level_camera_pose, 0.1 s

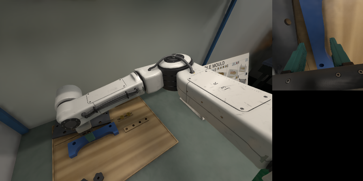R -213 478 239, 0 100 0, 51 0 -86, 53. Base. Head -35 42. Camera 540, 0 67 74, 100 0 0
R447620310500600500551500414053 B500500500 E500500

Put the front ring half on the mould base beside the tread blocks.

R447625310500600500551500414053 E501500
